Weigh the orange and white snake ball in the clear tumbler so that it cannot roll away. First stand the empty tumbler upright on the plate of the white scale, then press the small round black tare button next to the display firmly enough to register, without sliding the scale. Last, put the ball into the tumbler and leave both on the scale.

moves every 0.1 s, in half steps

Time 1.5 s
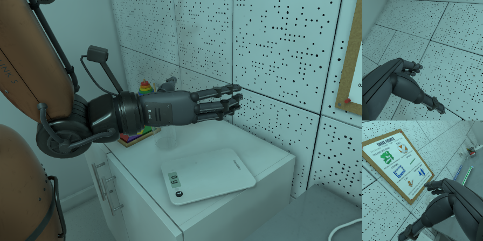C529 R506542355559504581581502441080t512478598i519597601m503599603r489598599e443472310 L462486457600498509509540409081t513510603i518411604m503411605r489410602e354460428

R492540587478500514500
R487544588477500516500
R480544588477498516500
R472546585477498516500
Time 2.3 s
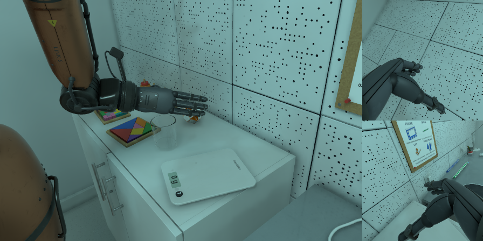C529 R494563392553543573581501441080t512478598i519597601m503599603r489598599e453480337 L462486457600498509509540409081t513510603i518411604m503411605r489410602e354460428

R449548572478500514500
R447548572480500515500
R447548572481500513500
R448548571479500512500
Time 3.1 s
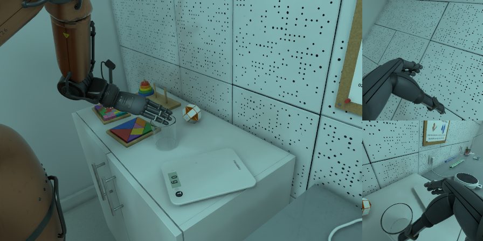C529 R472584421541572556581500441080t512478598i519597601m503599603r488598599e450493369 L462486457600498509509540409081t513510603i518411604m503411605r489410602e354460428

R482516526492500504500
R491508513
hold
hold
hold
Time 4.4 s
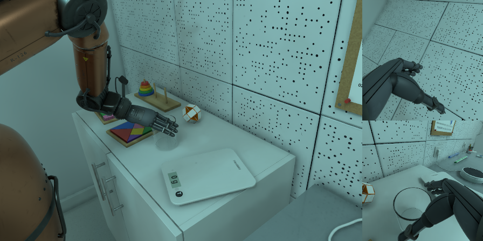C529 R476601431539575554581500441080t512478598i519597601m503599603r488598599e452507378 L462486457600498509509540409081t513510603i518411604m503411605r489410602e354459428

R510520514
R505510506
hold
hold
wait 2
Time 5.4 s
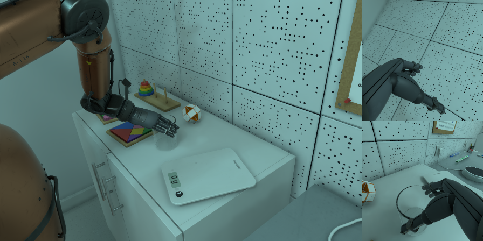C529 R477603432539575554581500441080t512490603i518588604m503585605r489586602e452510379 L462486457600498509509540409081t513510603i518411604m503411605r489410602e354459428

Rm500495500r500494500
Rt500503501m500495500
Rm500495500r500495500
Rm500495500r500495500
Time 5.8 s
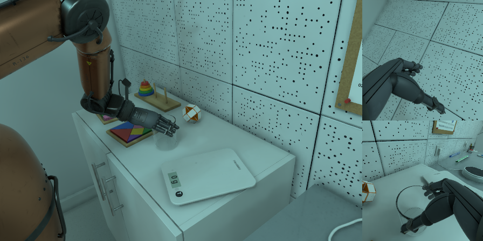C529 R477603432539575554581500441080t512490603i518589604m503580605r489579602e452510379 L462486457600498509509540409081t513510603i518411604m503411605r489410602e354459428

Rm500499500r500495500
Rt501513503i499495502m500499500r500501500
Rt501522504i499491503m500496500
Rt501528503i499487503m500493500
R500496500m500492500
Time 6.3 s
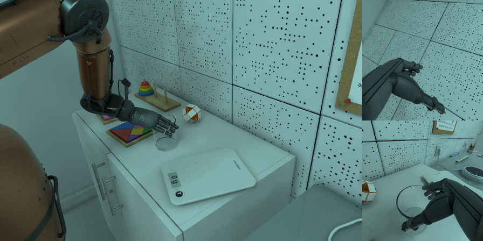C529 R477603432539575554581500441077t512494605i518589604m503580605r489579602e452510379 L462486457600498509509540409081t513510603i518411604m503411605r489410602e354459428

R500484500t500523502i499486504
R501470498t501522502i499487504
R512454486i500487503
R523448470
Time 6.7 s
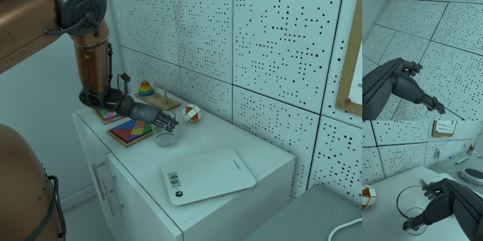C529 R478597431539575554581500441076t511495605i518588605m503580605r489579602e452505376 L462486457600498509509540409081t513510603i518411604m503411605r489410602e354459428

R541464448
R557486430499500502500
R561496423
R561498423
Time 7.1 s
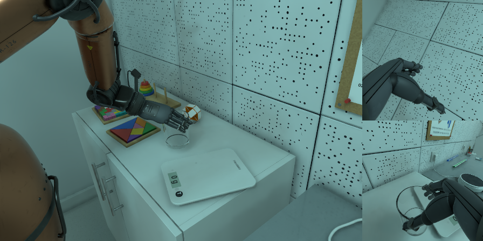C529 R489592418539575554581500441076t511495604i518588605m503580606r489579602e457498364 L462486457600498509509540409081t513510603i518411604m503411605r489410602e354459428

R560496425e526488435
R561496423
R560498425t503522502i498487503
R555500429
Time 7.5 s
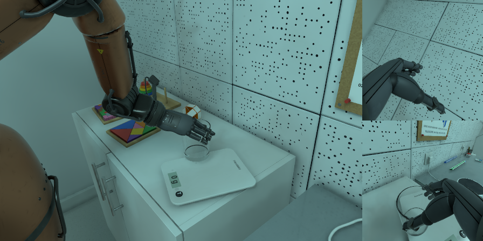C529 R503592401539575554581500441076t511495604i518588605m503580606r489579602e461496351 L462486457600498509509540409081t513510603i518411604m503411605r489410602e354459428

R542510444
R529522462
R514526483
R503524495
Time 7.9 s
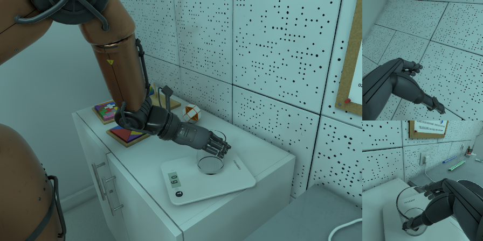C529 R511597393539575554581500441076t512495604i517588605m503579606r489579602e464498346 L462486457600498509509540409081t513510603i518411604m503411605r489410602e354459428

R498512499
hold
hold
hold
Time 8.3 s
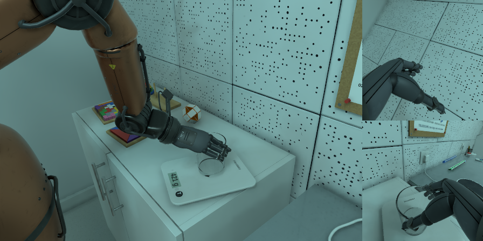C529 R511598393540575554581499441076t513495604i518587605m503579606r489579602e465500346 L462486457600498509509540409081t513510603i518411604m503411605r489410602e354459428

R500504500t501511502i500494502m500497500
Rt499500500i500501500m499500500
Rt500498500i500502499m500502500r500502500
Rt500496499m500504500r500505500
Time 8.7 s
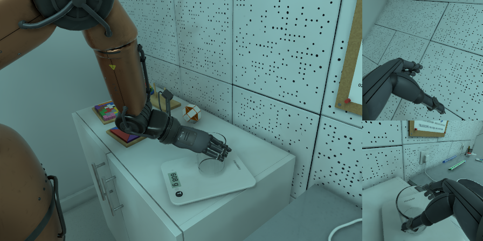C529 R510598393540575554581499441080t513492604i518589604m503580606r489579602e465500346 L462486457600498509509540409081t513510603i518411604m503411605r489410602e354459428

Rt500497499m500510500r500508500
Rm500509500r500507500
Rr500506500
Rr500504500
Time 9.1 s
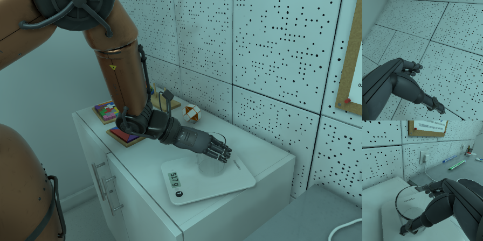C529 R511598393540575554581499441080t513488603i518588605m503590606r489588602e465500346 L462486457600498509509540409081t513510603i518411604m503411605r489410602e354459428

hold
Rt500502500i499502499
hold
hold
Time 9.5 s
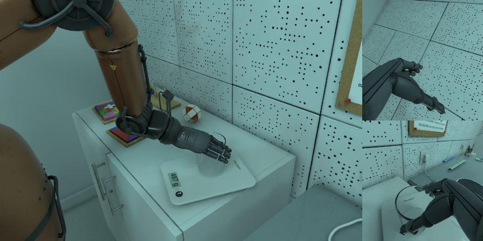C529 R511598393539575554581500441080t513490603i518588605m503590606r489590602e465500346 L462486457600498509509540409081t513510603i518411604m503411605r489410602e354459428

Rt500501501i499503499
Rt500500501
hold
hold
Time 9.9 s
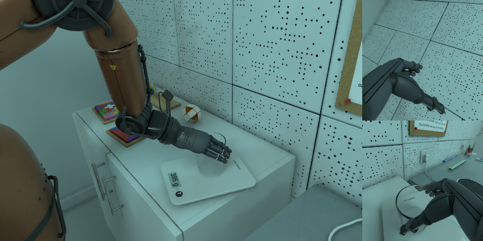C529 R510598393539575554581500441080t513488603i517591604m503590606r489590602e465500346 L462486457600498509509540409081t513510603i518411604m503411605r489410602e354459428

Ri501500500
hold
R498492496
R492482487t499502501i500499501
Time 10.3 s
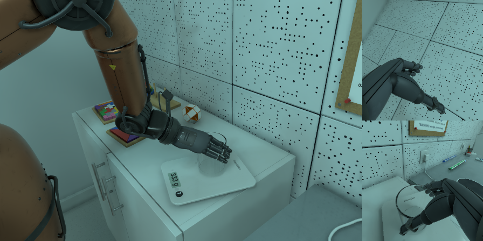C529 R510598392539575554581500441080t513489603i518591604m503590606r489590602e465499346 L462486457600498509509540409081t513510603i518411604m503411605r489410602e354459428

R484470477
R477458467t499500500
R471468455493502495500
R467498443484506489500t500499500
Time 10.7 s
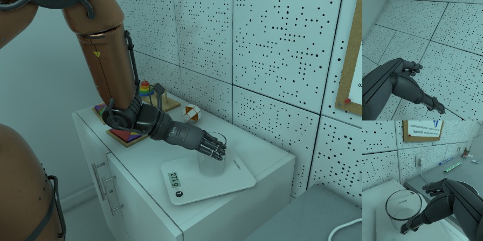C529 R506591385541575552581497441080t512490603i517588605m503590606r489590602e462492341 L462485457600498509509540409081t513510603i518411604m503411605r489410602e354459428

R467524440477508484500
R469536439474508482500
R473536444475508483500
R476532454480508486500
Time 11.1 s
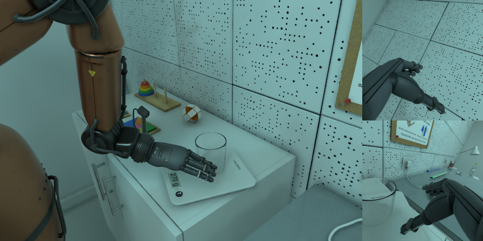C529 R499598371553577535575476438080t512490603i517588605m503590606r489590602e465499347 L462486457600498509509540409081t513510603i518411604m503411605r489410602e354459428

R481526465484506489500
R487518474489504492500
R493510485493502495500
hold
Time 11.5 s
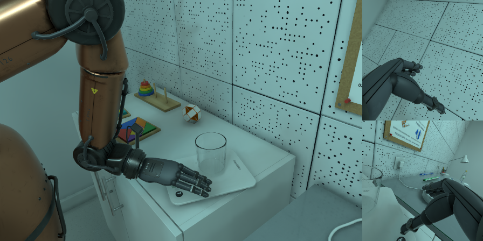C529 R497602365559576526571466439080t512490603i517588605m503590606r489590602e467506350 L462486457600498509509540409081t513510603i518411604m503411605r489410602e354459428

R498500499
hold
hold
R501512498
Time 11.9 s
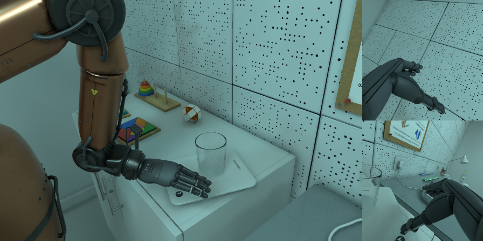C529 R497602365559576526571466439080t512490603i517588605m503590606r489590602e467506350 L462486457600498509509540409081t513510603i518411604m503411605r489410602e354459428

R502526497
R504534498
R504536498
R501530498
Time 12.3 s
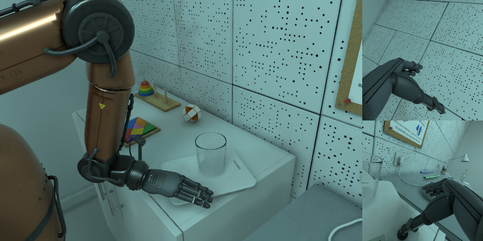C529 R497610364559576526571466439080t512490603i517588605m503590606r489590602e468513352 L462486457600498509509540409081t513510603i518411604m503411605r489410602e354459428

R498520499
hold
R500506500
hold
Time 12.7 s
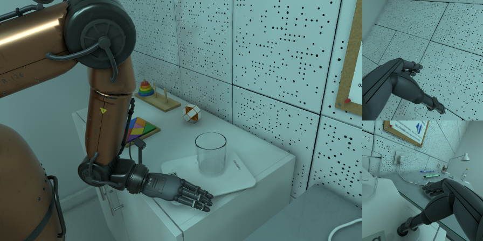C529 R497611364559576527571466439080t515490604i517588605m503590606r489590602e469515352 L462485457600498509509540409081t513510603i518411604m503411605r489410602e354459428

hold
R500488503t497499500
R498472506t496498499
R489464526502500501500
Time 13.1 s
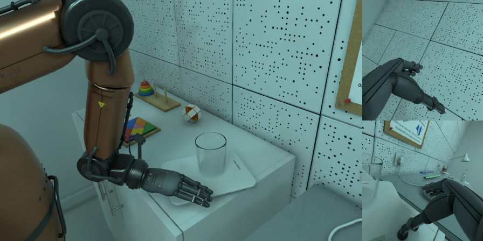C529 R497608365558577527572467439080t512489603i517588605m503590606r489590602e468512352 L462486457600498509509540409081t513510603i518411604m503411605r489410602e354459428

R476464552505496503500t500501500
R468474573507494505500t501501501e483480525
R462486586507494505500e484494533
R460492592507492507500t501500500
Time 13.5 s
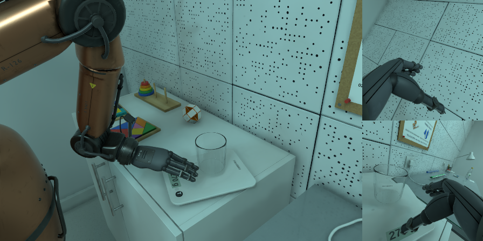C529 R489603382554577533575473440080t512490603i517588605m503590606r489590602e465508357 L462486457600498509509540409081t513510603i518411604m503411605r489410602e354460428

R461492594508492506500
R465492595508492506500
R473494598510492507500
R484492599510492507500 L500500500
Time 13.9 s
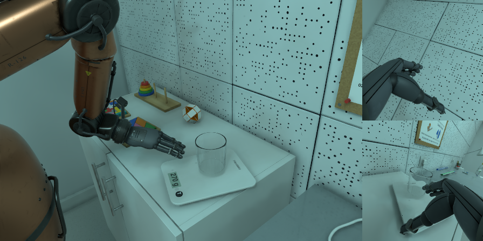C529 R482601404548578541580481443080t513489603i517588605m503590606r489590602e460508366 L462486457600498509509540409081t513510603i518411604m503411605r489410602e354460428

R493492597509492509500
R503492600509492509500
R515492601508492506500
R524492598508492506500e496518517
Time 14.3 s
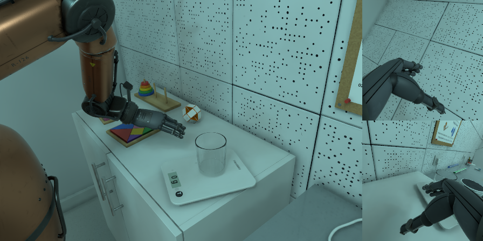C529 R483600426541577548584489447080t513489603i517588605m503590606r489590602e456509372 L462486457600498509509540409081t513510603i518411604m503411605r489410602e354460428

R531492595510490507500
R538492592510490507500
R539492591508492506500
R533494582507494505500
